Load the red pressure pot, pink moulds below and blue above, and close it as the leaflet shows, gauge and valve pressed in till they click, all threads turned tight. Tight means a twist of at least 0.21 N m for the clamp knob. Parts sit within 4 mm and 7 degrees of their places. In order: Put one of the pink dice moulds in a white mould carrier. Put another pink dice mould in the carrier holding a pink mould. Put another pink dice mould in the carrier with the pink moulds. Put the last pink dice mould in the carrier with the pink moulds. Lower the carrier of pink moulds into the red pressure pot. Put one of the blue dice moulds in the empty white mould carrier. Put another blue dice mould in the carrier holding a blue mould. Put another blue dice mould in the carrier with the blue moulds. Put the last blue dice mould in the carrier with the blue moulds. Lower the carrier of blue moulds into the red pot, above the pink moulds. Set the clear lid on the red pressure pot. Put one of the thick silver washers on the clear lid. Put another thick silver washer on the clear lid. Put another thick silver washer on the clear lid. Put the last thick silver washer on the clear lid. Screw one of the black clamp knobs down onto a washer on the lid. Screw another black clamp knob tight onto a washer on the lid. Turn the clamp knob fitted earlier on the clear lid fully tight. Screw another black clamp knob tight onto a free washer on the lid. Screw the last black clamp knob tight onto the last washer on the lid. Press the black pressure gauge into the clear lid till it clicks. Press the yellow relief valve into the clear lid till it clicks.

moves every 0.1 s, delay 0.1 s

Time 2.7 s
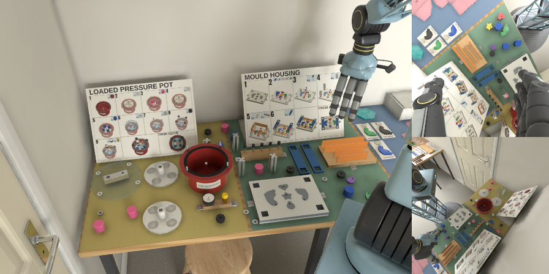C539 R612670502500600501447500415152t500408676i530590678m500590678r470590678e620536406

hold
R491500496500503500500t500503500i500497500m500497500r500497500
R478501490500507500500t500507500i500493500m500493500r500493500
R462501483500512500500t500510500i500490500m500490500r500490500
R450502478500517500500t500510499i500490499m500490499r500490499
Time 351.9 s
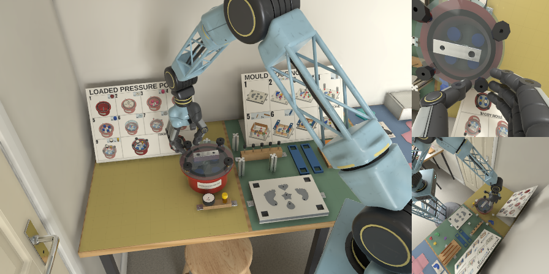C539 R471709496500600500404500473031t500472676i530525678m500526678r470524678e522563426

R501499500500525500500t500505500i500496500m500500499r500494500
R501500500500542500500i500496500m500501499r500495500e483503485
R500500499500550500500t500505498m500493498r500497499
R499500498500552500500t500514495i500494498m500487497r500493497
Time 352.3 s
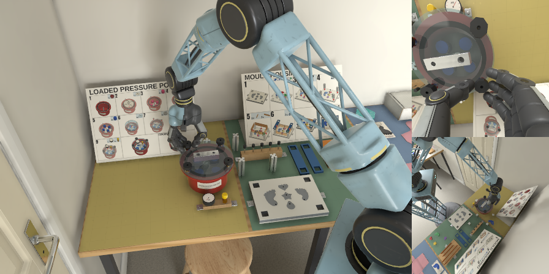C539 R471709496500600500401500515028t500476676i530519678m500527678r470518678e518563423

R499499498500552499500t500522490i500490496m500482495r500490495
R499499499500551499500t500522490i500491496r500491496
R498499499501549499500t500521491i500493498m500481495r500494498
R498499500501549500500i500497499m500480494
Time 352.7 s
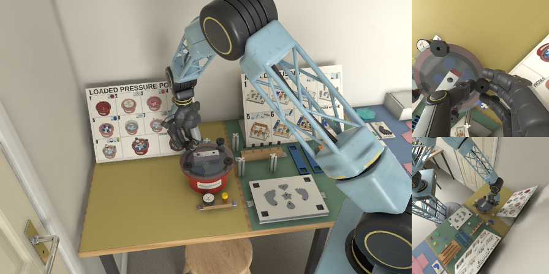C539 R471709495500600499437500578024t500479675i530510674m500527679r470508674e510565416

R498499500501550500500e479508483
R498499501500550500500i500499500m500479494r500499500
R498499501500549500500t500521491
R498499501500549500500
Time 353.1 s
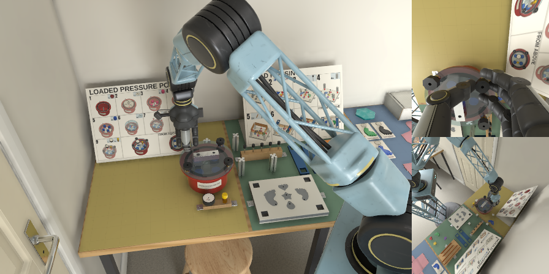C539 R470709495500600500505500600024t500480675i530508674m500527679r470506674e502568410

R498499502500549500500
R499499502500548500500e481515486
R499498502500547500500i500499500m500477493r500499500
R499499502500547500500
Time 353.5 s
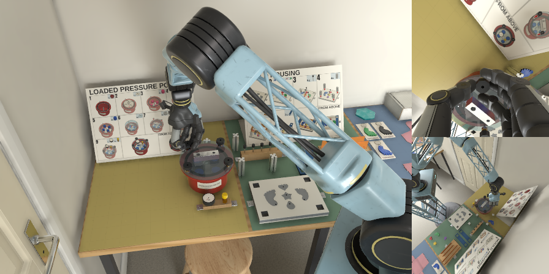C539 R469709495500600500568500573024t500480675i530507674m500528679r470506674e495573404

R500499502500548500500
R501499502500548500500
R501499502500547500500t500519492e484517489
R501499502500547500500e482520487
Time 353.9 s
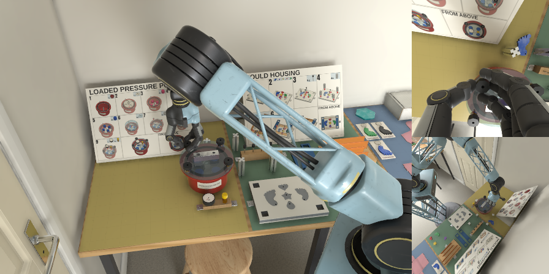C539 R469709496500600500599500513024t500480675i530507674m500528679r470505674e488579399

R501498501500546501500
R501498501500546501500t500518493i500501501r500501501e487516490
R502499500500546500500t500517493m500478493
R501499500500537500500t500516494i500502501m500479494r500502501
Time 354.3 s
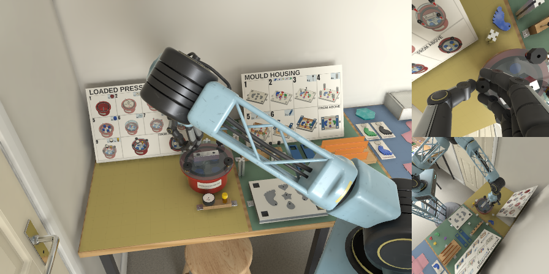C539 R469709497500600500581500441024t500480676i530507675m500527679r470506674e480589393

R501499499500520500500t500515494m500480495
Rt500514495i500502501m500481495r500502501
R500499499t500513495i500502501r500502501
Rt500512495i500502500m500484495
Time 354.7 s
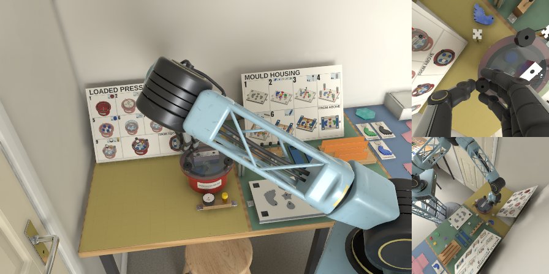C539 R470709497500600500569499427024t500480676i530509675m500527680r470507675e479591393

Rt500507498i500501500m500491498
Rt500501500i500499500m500499500r500499500
R500498499500498501500t500499500i500499500m500501500
R500496499500497501500i500500499r500500499
R500492499500490500500t500499500i500501500m500501500r500502500
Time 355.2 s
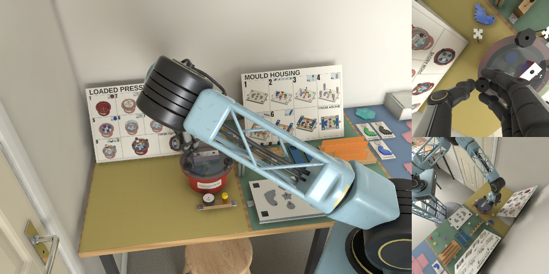C539 R470708497500600500570500429028t500478677i530509675m500529680r470507675e479590393

R500486499500479500500t500499499i500502500
R500485500500468500500t500496499i500505500m500504499r500505500e510484501
R501491500500460500500t500493500i500514502m500505499r500514502e510485504
R500498499500455500500t500490500i500518503m500507499r500519503e513484508
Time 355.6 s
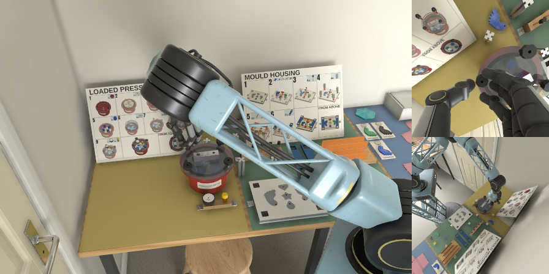C539 R470703496500600500590500457032t500476676i530512675m500531680r470511675e482585393

R500501498500454500500t500493500m500503499r500516502e522475515
R500500499500453500500i500509501m500500499r500510501
R500499499500452500500m500498499
R500500499500452500500m500497500
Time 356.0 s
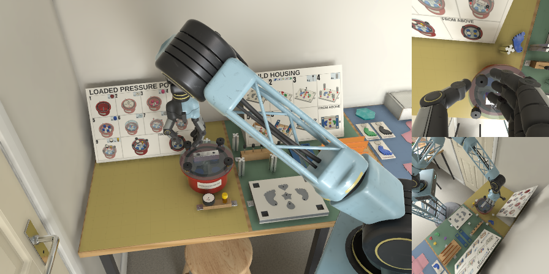C539 R469703496500600500595500532043t500468676i530529678m500534678r470529678e491575399

R501500498499453500500m500497500r500501500
R502499499499453500500m500497500
R501500499500453501500r500501500
R501500500500452501500
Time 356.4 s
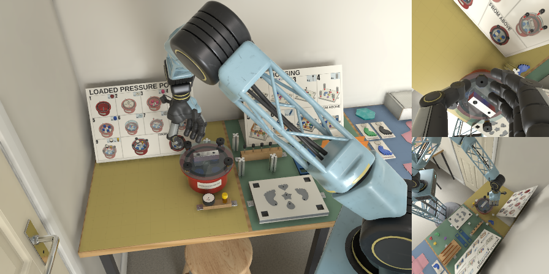C539 R470703495500600500560500580040t500468676i530530678m500531678r470530678e497571403

R502500499499451500500
R501500500499451500500e515491512
R501500500500451500500
R502499500500451500500
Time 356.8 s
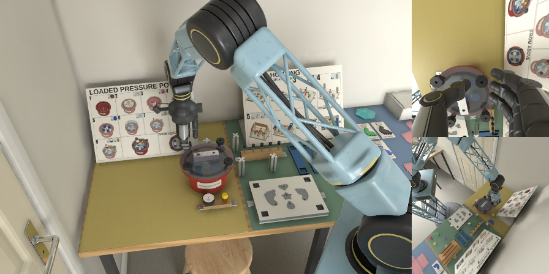C539 R470704495500600500493500600040t500468676i530530678m500531678r470530678e504566409

R502499501500451500500
R501500501499451500500
R501500501499450500500
R501500501499450501500
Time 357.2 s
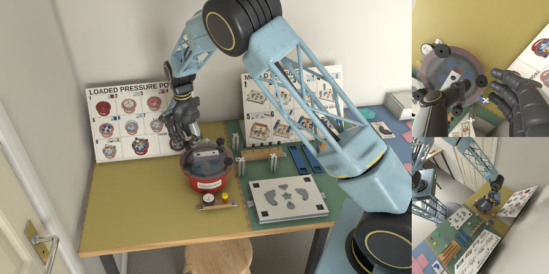C539 R471703496501600500423500563040t500468676i530530678m500531678r470530678e514562416

R501500501500450501500
R501500501500450500500
R500500501500449500500e515499513
R500500501499448500500
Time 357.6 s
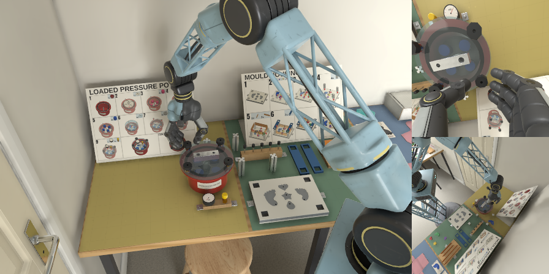C539 R471703496500600500400500504040t500468676i530530678m500531678r470530678e520561421

R499501501499449500500
R499507501500450500500
R500513501500451500500
R500511500499466500500
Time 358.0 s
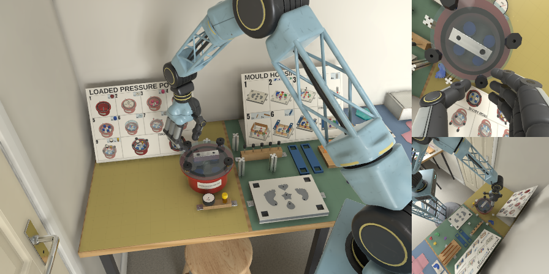C539 R471706496501600500430501429040t500468676i530530678m500531678r470530678e528562430

R500505501499486501500
hold
R500500499
hold
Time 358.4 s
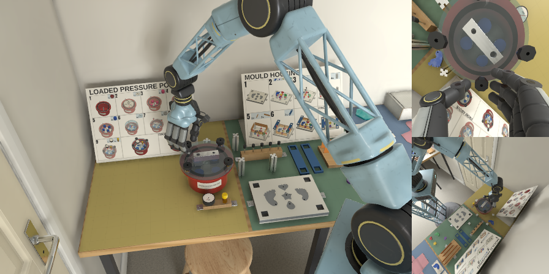C539 R471707497500600500439499421040t500468676i530530678m500531678r470530678e530563432

hold
R500502500500498500500t500503500i500498500m500497500r500498500
R500504500500496500500t500507500i500494500m500493500r500494500
R500504501500498500500t500510500i500491500m500490500r500491500
R500501500501505500500t500511500i500489500m500489500r500489500
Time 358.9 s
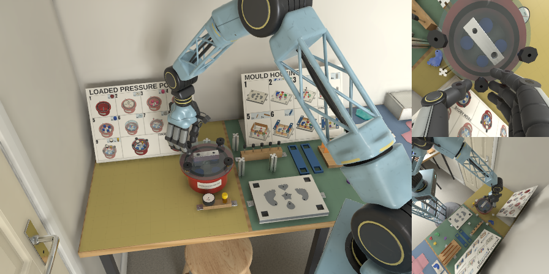C539 R471708497500600500442499419032t500471676i530527678m500527678r470527678e530563432

R501500500501524500500t500501499i500501500m500499499r500501500
R501500500500542499500t500506497i500500499m500495498r500500499
R501500499500551499500t500514493i500497498m500490496r500497498
R500500499500553500500t500520491i500491497m500486495r500491497e478500481
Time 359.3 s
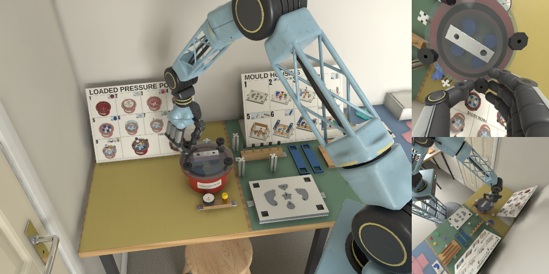C539 R471709496500600500414500449026t500477675i530523677m500526679r470523677e526563430

R500499499501552500500t500518492
R499499499501551500500t500519493i500493498m500482495r500493498
R498498499501551499500
R498498499500551500500i500497499m500481494
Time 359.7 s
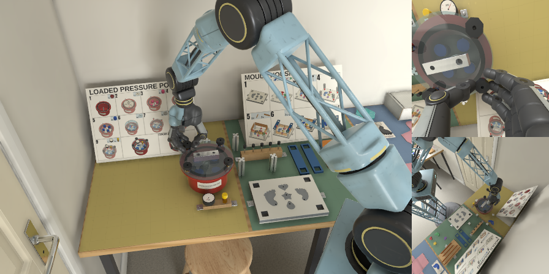C539 R471709496500600500405500531024t500480674i530513674m500527679r470513674e516564421

R498499500500550500500t500518493i500497500m500479494r500498500
R498499500500550499500t500519492r500498500
R497499500500550499500
R497499500501550499500t500520492m500478494r500498500
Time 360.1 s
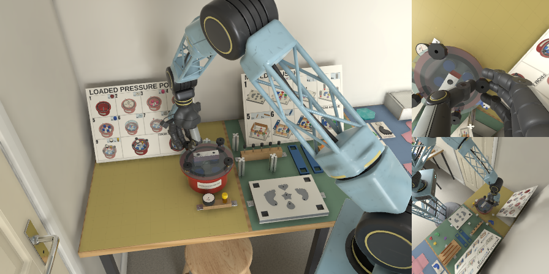C539 R471709495500600499443500582023t500480675i530510674m500527679r470511674e510565416

R498499501501550500500
R498499501500550500500e479511484
R498499501500549500500
R498499502500548499500
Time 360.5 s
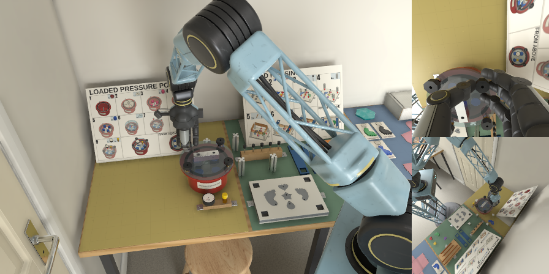C539 R470709495500600500520500598023t500480675i530510674m500527679r470510674e500570408

R499499502500548499500
R499499502500548500500t500520491i500498499m500476492r500499499
R500499502500548500500
R500499502500548500500
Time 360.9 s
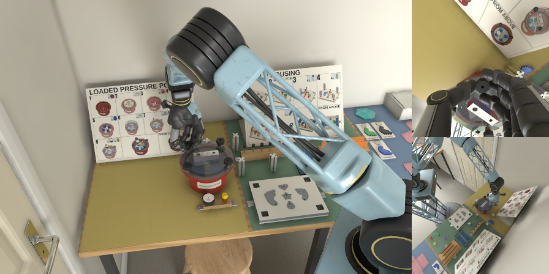C539 R469709495500600500573500568023t500480675i530509674m500527680r470509674e495573404

R500499502500547500500e483515488
R501499502500547500500
R501499501500546500500
R501499501500546500500
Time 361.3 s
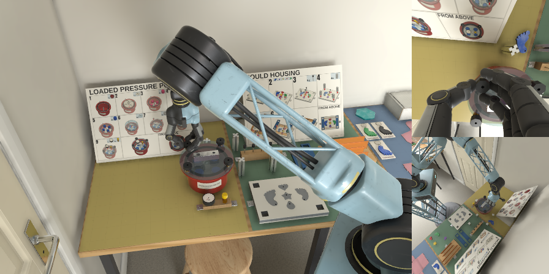C539 R469709496500600500600500506023t500480675i530508674m500527680r470509673e488580399

R501499501500546500500
R501499501500546500500e487516490
R501499500500545500500
R501499500500531500500
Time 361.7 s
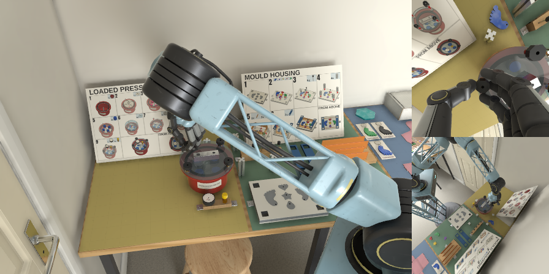C539 R469709497500600500582500443023t500481675i530508674m500527680r470509673e482586396

R501499499500513500500
hold
hold
Rt500512495m500485495
R500498499t500502499m500497499
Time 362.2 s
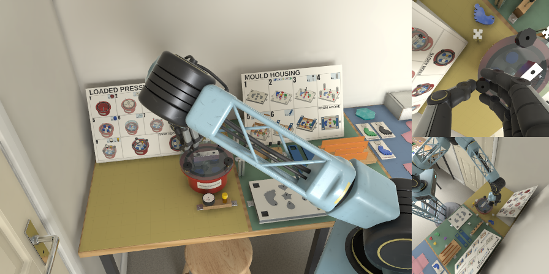C539 R470709497500600500569499428023t500480675i530508674m500527680r470509673e480589394

R500496499500497500500t500499500i500501500m500501500
R500493498500494501500r500501500
R500488498500483501500t500499500i500502500r500502500
R500485499500472500500i500502500m500501500
